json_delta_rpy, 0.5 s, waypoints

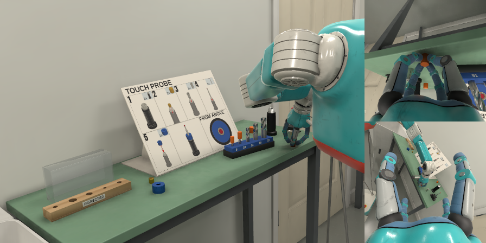R 378 -258 309, 16 97 -17, 97 -19 -14, 126, tips 0 -73 123, 72 0 123, 0 72 123, -72 0 123. L 553 17 23, 33 8 -94, -83 50 -25, 15, tips 0 15 124, 16 0 124, 0 -14 124, -13 0 125. Base. Camera -744 698 493, 94 -21 -26, -23 -97 -6

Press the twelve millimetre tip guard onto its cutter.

{"left": {"position": {"x": -0.2, "y": 1.2, "z": 14.5}, "grip": 0.00, "thumb": {"thumb_x": 0.0, "thumb_y": -25.5, "thumb_z": -19.6}, "index": {"index_x": -36.1, "index_y": 0.0, "index_z": -30.1}, "middle": {"middle_x": 0.0, "middle_y": 34.5, "middle_z": -28.8}, "ring": {"ring_x": 34.4, "ring_y": 0.0, "ring_z": -29.7}}, "base": {"forward": 0.0, "left": 0.1, "turn_left": 0.0}}
